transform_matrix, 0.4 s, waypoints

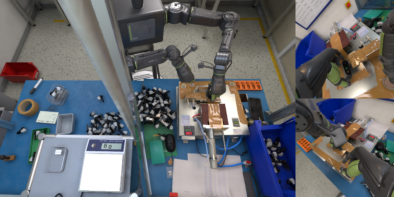R 426 230 177, -22 51 -83, 98 10 -20, 6, tips 15 32 125, 15 62 126, 6 43 75, -10 40 66, -21 39 59. L 540 308 132, -1 1 -100, -97 23 1, 40, tips 15 -8 117, 15 -83 117, 6 -44 74, -10 -41 66, -21 -39 59. Base. Camera 877 -113 1014, -41 6 -91, 22 98 -3
right matrix: 0.018 0.976 -0.219 0.426 0.855 0.098 0.509 0.230 0.518 -0.196 -0.833 0.177; gripper: 0.006; thumb: 0.015 0.032 0.125; index: 0.015 0.062 0.126; middle: 0.006 0.043 0.075; ring: -0.010 0.040 0.066; little: -0.021 0.039 0.059
left matrix: -0.231 -0.973 -0.010 0.540 -0.973 0.231 0.009 0.308 -0.006 0.011 -1.000 0.132; gripper: 0.040; thumb: 0.015 -0.008 0.117; index: 0.015 -0.083 0.117; middle: 0.006 -0.044 0.074; ring: -0.010 -0.041 0.066; little: -0.021 -0.039 0.059
base: 0.000 0.000 0.000

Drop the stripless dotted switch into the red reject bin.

right matrix: -0.083 0.967 -0.240 0.423 0.870 0.187 0.455 0.191 0.485 -0.171 -0.857 0.204; thumb: 0.014 0.032 0.124
left matrix: -0.234 -0.972 -0.020 0.540 -0.972 0.233 0.011 0.308 -0.006 0.022 -1.000 0.125; gripper: 0.033; thumb: 0.015 -0.011 0.114; index: 0.016 -0.076 0.108; middle: 0.006 -0.043 0.074
